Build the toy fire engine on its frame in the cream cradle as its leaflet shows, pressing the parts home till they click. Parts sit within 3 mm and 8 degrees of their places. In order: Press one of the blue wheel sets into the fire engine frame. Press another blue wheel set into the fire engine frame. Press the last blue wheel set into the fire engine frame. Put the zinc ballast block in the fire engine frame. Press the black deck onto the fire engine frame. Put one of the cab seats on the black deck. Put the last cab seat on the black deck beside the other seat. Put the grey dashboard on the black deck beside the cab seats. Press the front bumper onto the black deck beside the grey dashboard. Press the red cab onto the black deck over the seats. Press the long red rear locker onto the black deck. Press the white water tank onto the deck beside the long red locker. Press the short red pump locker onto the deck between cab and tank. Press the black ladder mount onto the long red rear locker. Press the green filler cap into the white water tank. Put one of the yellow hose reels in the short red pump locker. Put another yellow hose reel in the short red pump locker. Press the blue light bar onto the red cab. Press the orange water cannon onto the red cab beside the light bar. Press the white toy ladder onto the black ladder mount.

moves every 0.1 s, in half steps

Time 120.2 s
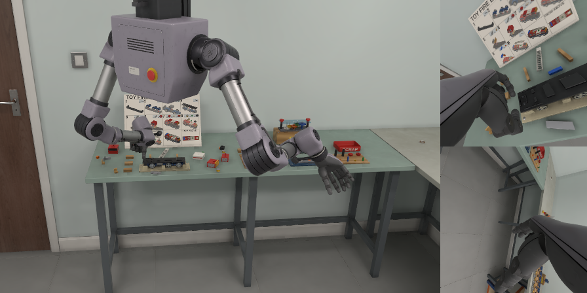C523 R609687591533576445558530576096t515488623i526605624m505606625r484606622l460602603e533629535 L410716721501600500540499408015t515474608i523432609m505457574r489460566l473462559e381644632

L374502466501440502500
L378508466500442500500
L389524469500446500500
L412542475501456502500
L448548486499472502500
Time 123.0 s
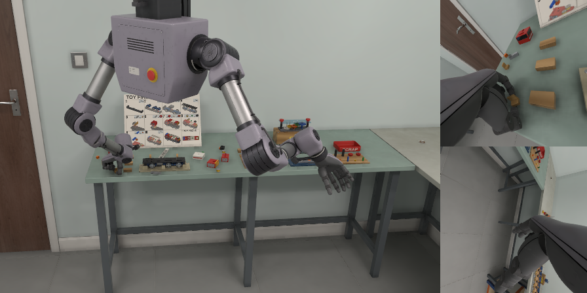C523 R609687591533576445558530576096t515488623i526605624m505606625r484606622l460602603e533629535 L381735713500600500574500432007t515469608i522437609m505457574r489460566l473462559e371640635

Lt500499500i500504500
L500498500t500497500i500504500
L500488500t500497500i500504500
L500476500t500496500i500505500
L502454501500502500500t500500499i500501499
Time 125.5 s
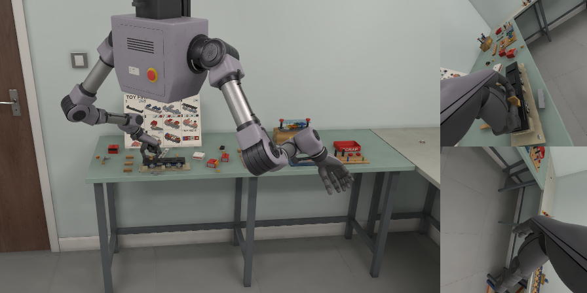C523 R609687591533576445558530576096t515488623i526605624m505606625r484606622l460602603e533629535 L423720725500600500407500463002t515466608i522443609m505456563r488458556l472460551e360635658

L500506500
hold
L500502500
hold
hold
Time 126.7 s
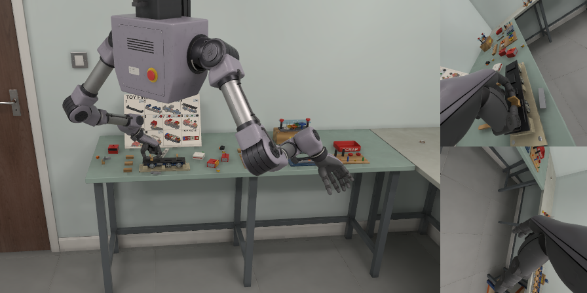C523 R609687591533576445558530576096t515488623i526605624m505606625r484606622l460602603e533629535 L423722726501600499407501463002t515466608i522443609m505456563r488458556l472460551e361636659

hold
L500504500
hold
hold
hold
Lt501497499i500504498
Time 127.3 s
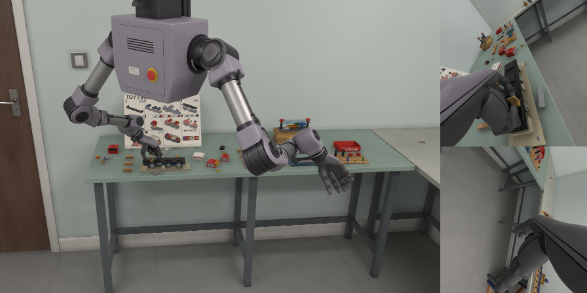C523 R609687591533576445558530576096t515488623i526605624m505606625r484606622l460602603e533629535 L423723726502600499407501462002t515466608i522443609m505456563r488458556l472460551e362637659

Lt500499500i500501500
Lt500501500i500499500
Lt500501500
Lt500501500i500499500
Lt500502500i500498500
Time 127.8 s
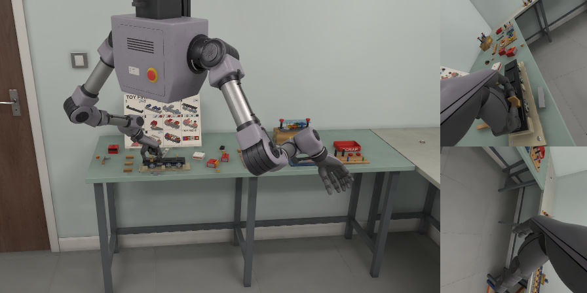C523 R609687591533576445558530576096t515488623i526605624m505606625r484606622l460602603e533629535 L423723726502600499407501462004t515468608i522441610m505456563r488458556l472460551e362637659

Lt500503500i500497500
Lt500504500i500497499
hold
Lt500503500i500498500
Li500500501
Lt500502501
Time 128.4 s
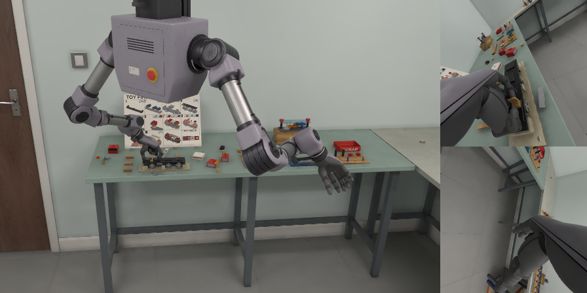C523 R609687591533576445558530576096t515488623i526605624m505606625r484606622l460602603e533629535 L423723726502600499407501462010t515471607i522438609m505456563r488458556l472460551e362637659

Lt501500501i500499500m500501511r500502510l501502508
Lt501498500i500501499
Lt501495499i500504498m500500507r500501506l500501505
L498492499500498500500t501496500i500503499r500500501l500500501
L498474501500496500500t500501500i500498500m500499500
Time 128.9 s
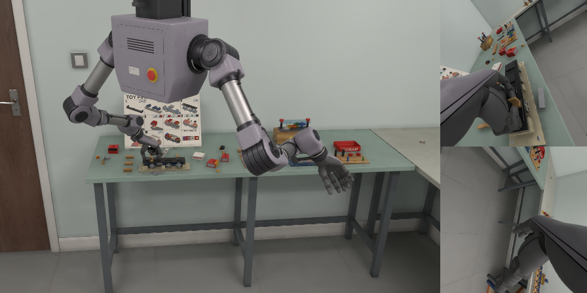C523 R609687591533576444558530576096t515488623i526605624m505606625r484606622l460602603e533629535 L423722726501600499408501462004t516468607i522441608m505456572r489460564l473462558e361636659

L488466503500482500500t500506501i501493501m500500502r500500502l500500501
L474470505500462500500t500507501i501492501l500500502
L460482505501444502500t500505501
L452490507501432502500
L452496507502426499500
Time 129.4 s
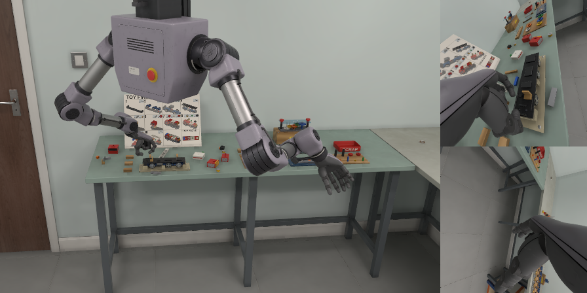C523 R609687591533576445558530576096t515488623i526605624m505606625r484606622l460602603e533629535 L414716728501600499433500426015t516475608i523432609m505456574r489460566l473462560e356632652

L452500507502424499500
L450502508502424501500
L449502511502422501500
L448502509502424501500
L449502511501424502500
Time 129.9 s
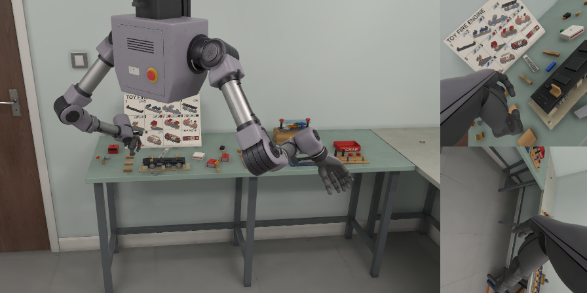C523 R609687591533576445558530576096t515488623i526605624m505606625r484606622l460602603e533629535 L403716730502600500488500401016t516475608i523432609m505456574r489460566l473462560e358632644

L449502511501424502500
L451500510501424502500
L450500508501424502500
L448502509499424502500
L448502509499426502500
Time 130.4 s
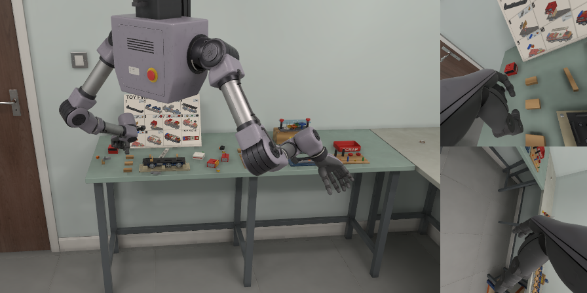C523 R609687591533576445558530576096t515488623i526605624m505606625r484606622l460602603e533629535 L389716732501600501555500416016t516475608i523432609m505456574r489460566l473462560e362636646

L449500511499424502500
L451500510499424502500
L451500510499424502500
L450500508498424501500
L448500509498424501500
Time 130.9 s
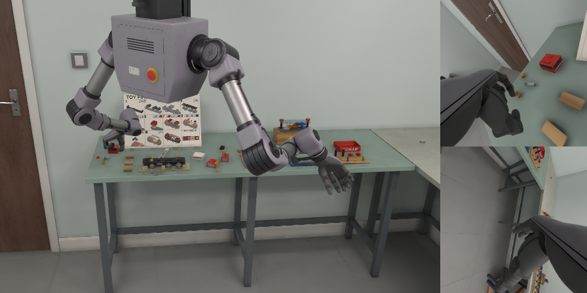C523 R609687591533576445558530576096t515488623i526605624m505606625r484606622l460602603e533629535 L374716735501600501597500477016t516475608i523432609m505456574r489460566l473462560e365639658

L446502509498424501500
L448502509498426501500
L452514507496430501500
L459534508496436501500
L471546506498452501500
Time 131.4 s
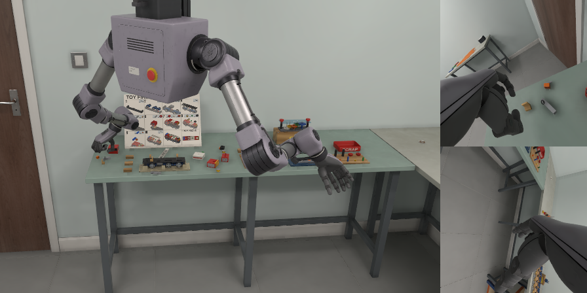C523 R609687591533576445558530576096t515488623i526605624m505606625r484606622l460602603e533629535 L362721738500600500592500539016t516475608i523432609m505456574r489460566l473462560e366638674

L488542501500476500500
L497532497
L499520498
L500508500
L501502502
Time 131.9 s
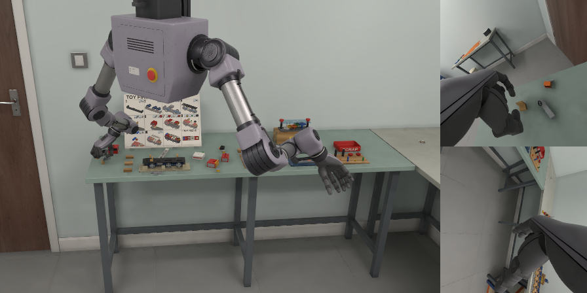C523 R609687591533576445558530576096t515488623i526605624m505606625r484606622l460602603e533629535 L361727737500600500590500544016t516475608i523432609m505456574r489460566l473462560e372640677

hold
hold
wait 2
L498518501500506500500
L498536501500510500500
L500542500
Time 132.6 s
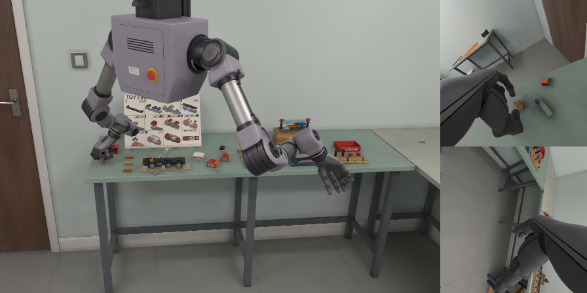C523 R609687591533576445558530576096t515488623i526605624m505606625r484606622l460602603e533629535 L361730738500600500591500542016t516475608i523432609m505456574r489460566l473462560e375642677

L500536500
L498520501
hold
L499502498500502500500
hold
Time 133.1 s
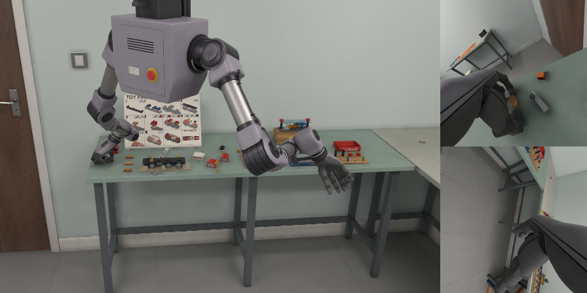C523 R609687591533576445558530576096t515488623i526605624m505606625r484606622l460602603e533629535 L361735738500600500592500540016t516475608i523432609m505456574r489460566l473462560e380644678

hold
L500500500t500498500i500501500
L500498500t500495500i500504500
hold
Li500504500
Li500504500
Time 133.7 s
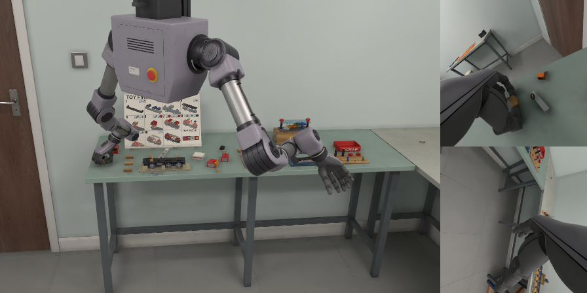C523 R609687591533576445558530576096t515488623i526605624m505606625r484606622l460602603e533629535 L361735738500600500592500540009t516470608i522437609m505456574r489460566l473462560e379644678

Li500504500
Lt499498500i499504500
L500498500t499497500i499504500
L500488500t500497500i500504500
L500474500t500496500i499505500
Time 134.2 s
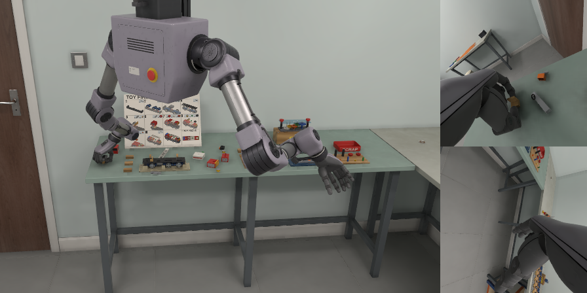C523 R609687591533576444558530576096t515488623i526605624m505606625r484606622l460602603e533629535 L361734738500600500592500540004t515468609i522442610m505456574r489460566l473462560e378643678

L500452500t501499499i500501499l500500499
L504434501500508500500t501497498i500503498m500500498r500500498l500500498
L520428498500530500500t501494497i499505496m500500497r500500497l500500497
L536432496500554500500m500500497
L548458493498568501500t501493498i500506497m500500497r500500497l500500498
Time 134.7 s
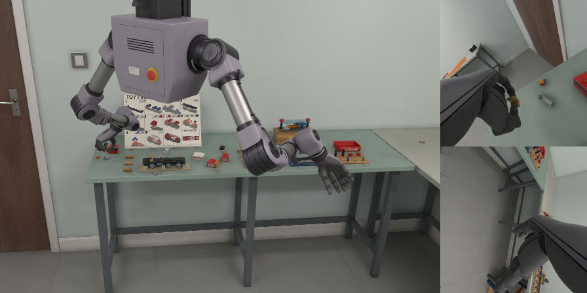C523 R609687591533576444558530576096t515488623i526605624m505606625r484606622l460602603e533629535 L366717737500600500599500513002t515467608i522443609m505456571r489460563l473462557e365638671

L550484494498574501500t501494498m500500497r500500497l500500498
L555498495499578498500m500500497l500500498
L554500493499580498500i499507497m500500497r500500497l500500498
L552500493500578500500
L552500493502578499500m500500497r500499497l500499498
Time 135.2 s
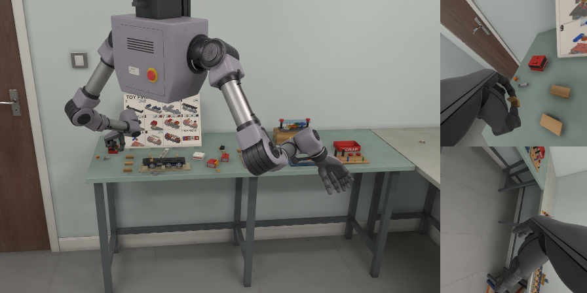C523 R609687591533576444558530576096t515488623i526605624m505606625r484606622l460602603e533629535 L378716736499600499587500451002t515467608i522443610m505456567r489460559l473462554e364638656

L553500495501578498500
L552500493499578498500m500500497r500499498l500499498
L552500493500578500500
L554500493499580498500
L554500493499580498500m500499499r500499499l500499499
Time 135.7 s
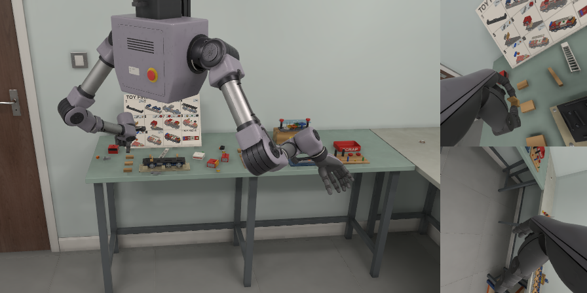C523 R609687591533576444558530576096t515488623i526605624m505606625r484606622l460602603e533629535 L392715734499600500534500406002t515467608i522443610m505456564r488458557l473461552e360635647

L553500495501580498500
L553500495501580498500
L552500493499578498500
L553500495499578498500
L553500495499578498500
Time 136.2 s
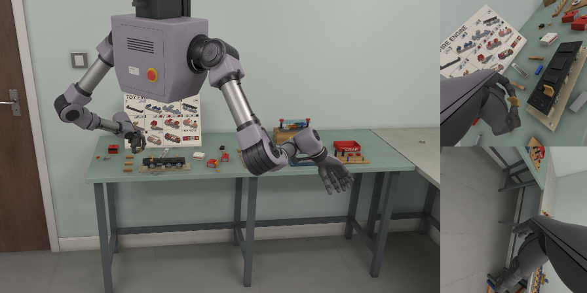C523 R609687591533576444558530576096t515488623i526605624m505606625r484606622l460602603e533629535 L408715732499600500457500410003t515467608i522443610m505455563r488458556l472460551e357632648

L553498497499578498500
L551498498498578499500
L549500496498576499500
L546500495499568498500
L532506497499546498500
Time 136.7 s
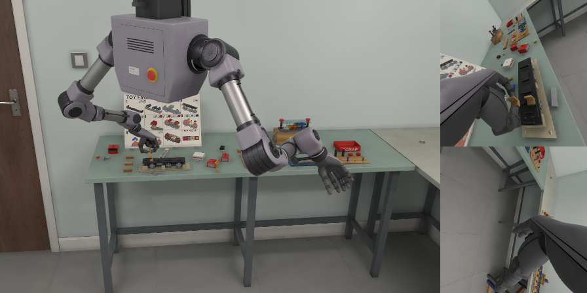C523 R609687591533576444558530576096t515488623i526605624m505606625r484606622l460602603e533629535 L420715731500600501411500454003t515467608i522443610m505455563r488458556l472460551e356632660

L518510499498526499500
L508510500498514499500
L506504500500508500500
L502504499500504500500
hold
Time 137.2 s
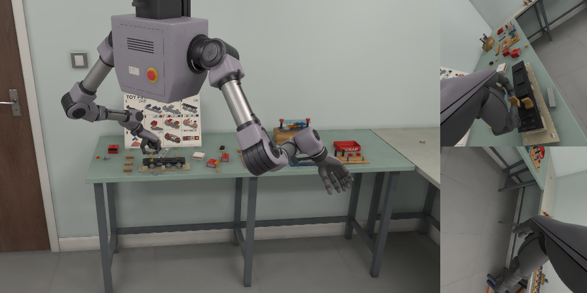C523 R609687591533576444558530576096t515488623i526605624m505606625r484606622l460602603e533629535 L422717731500600500407500463003t515467608i522443610m505455563r488458556l472460551e358634663

L500502500500502500500
hold
hold
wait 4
L501500502499498498500
L501500504499496498500
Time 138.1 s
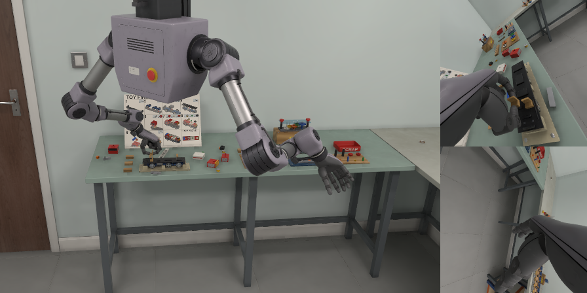C523 R609687591533576444558530576096t515488623i526605624m505606625r484606622l460602603e533629535 L422717731500600501407500464003t515467608i522443610m505455563r488458556l472460551e359634663

L501500504499496498500
L503504503501496498500
L501516502
L500528500
L500528500
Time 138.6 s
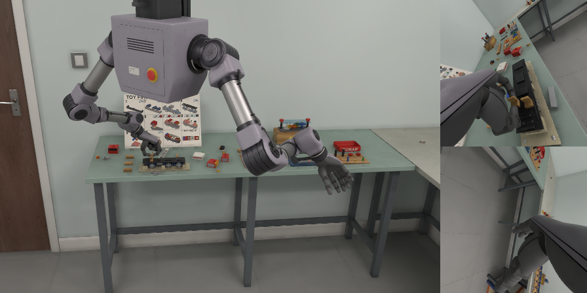C523 R609687591533576444558530576096t515488623i526605624m505606625r484606622l460602603e533629535 L423720732502600501408502461003t515467608i522443610m505455563r488458556l472460551e361635663

L502522499
hold
L500504500
hold
hold
